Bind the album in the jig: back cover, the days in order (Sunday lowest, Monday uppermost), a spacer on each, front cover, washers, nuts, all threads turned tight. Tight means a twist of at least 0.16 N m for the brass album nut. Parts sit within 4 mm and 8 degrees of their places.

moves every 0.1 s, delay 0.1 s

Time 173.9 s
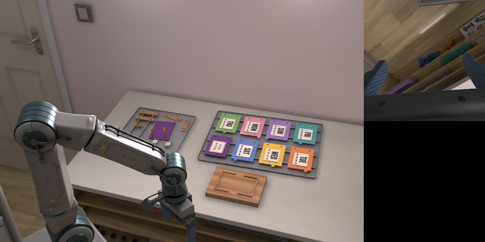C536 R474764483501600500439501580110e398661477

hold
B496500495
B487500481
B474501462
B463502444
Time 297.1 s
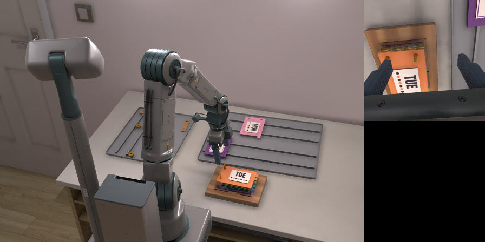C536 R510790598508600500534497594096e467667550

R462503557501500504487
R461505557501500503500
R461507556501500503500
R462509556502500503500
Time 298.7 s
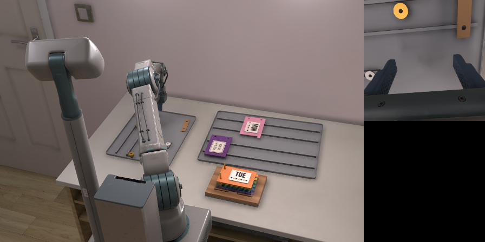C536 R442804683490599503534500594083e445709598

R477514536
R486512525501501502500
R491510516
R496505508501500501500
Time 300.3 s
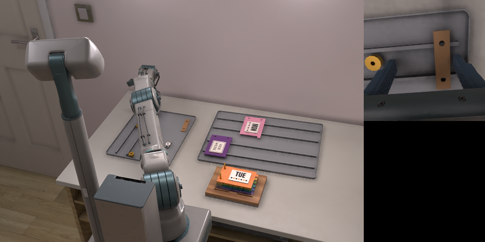C536 R431815697487599505535500594082e444736608

R501500500500500500460
R500500499500500500485
hold
hold
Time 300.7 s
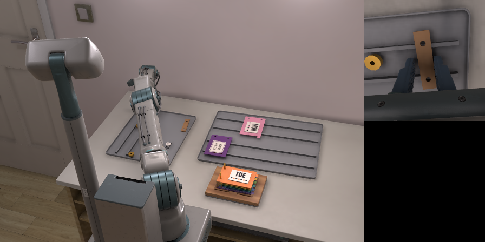C536 R432816697487599505535500594027e444736608

hold
R501499500500500500491
hold
hold
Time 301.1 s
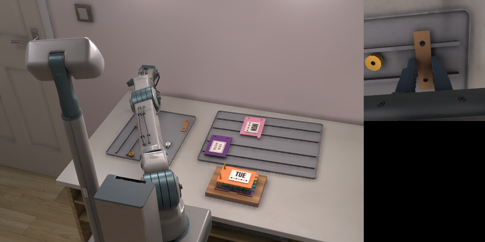C536 R432815697487599505534500594021e444736608

R500500500
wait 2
R500489500
R501478498500501500500
R506469490500504500500
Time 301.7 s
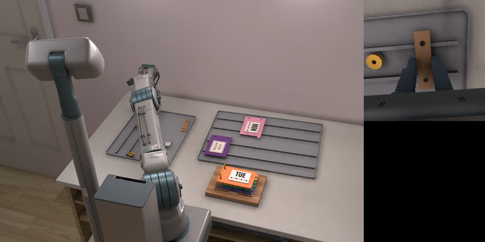C536 R432813697487599505535500594022e444736608

R513469478500508500500
R522471464500513500500
R528475453500517500500
R533477446499520500500
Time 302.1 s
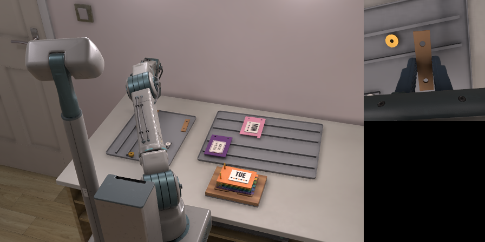C536 R438801687487599507547500588022e444716602

R534478444499521500500
R535479443499522500500
R535482442499522500500
R535486441499522500500
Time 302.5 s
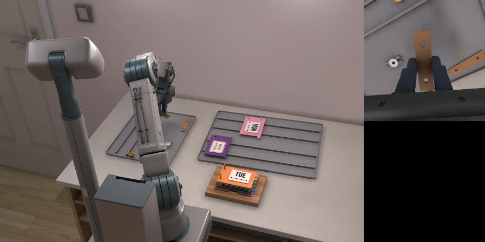C536 R454792666490599511570500571022e446693586

R536491441499523499500
R536495441499523499500
R537499441499523500500
R537501440499522500500
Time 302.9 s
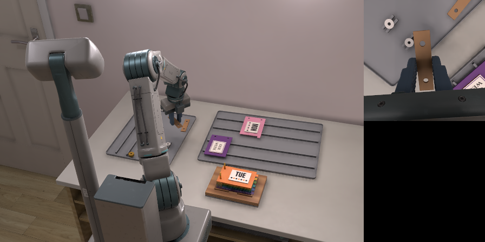C536 R469789644494599513589499546022e450678571

R537502440499523500500
R536502441499523500500
R536502441499523500500
R536502441499522500500
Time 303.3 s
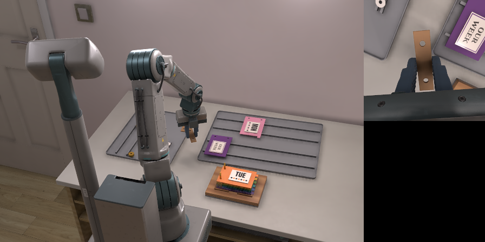C536 R486789621498599515599500515022e455671558

R536502441499522500500
R536502442499522500500
R534502444499521500500
R529505451500519500500
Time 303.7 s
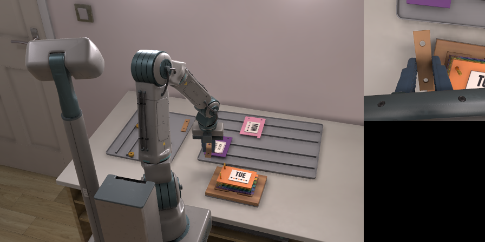C536 R502790598502599514599500485022e460666548

R524510461500515500500
R516513475499510500500
R509513486499505499500
R504508495
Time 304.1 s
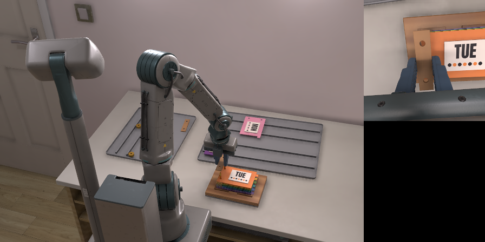C536 R511793585504599514594501467022e465665545

hold
hold
hold
R498502498501500500500
R498504497502501500500
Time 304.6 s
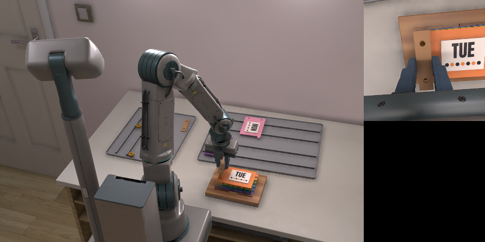C536 R512795584505599513594500466022e466666547

R498506497
R500507499501500500500
R500511500
R500514500
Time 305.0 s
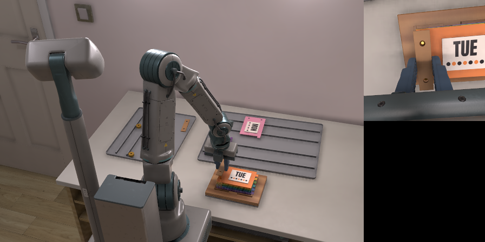C536 R512797583505599515594500465022e467666547

R500514500
R500511500
R500506500
hold
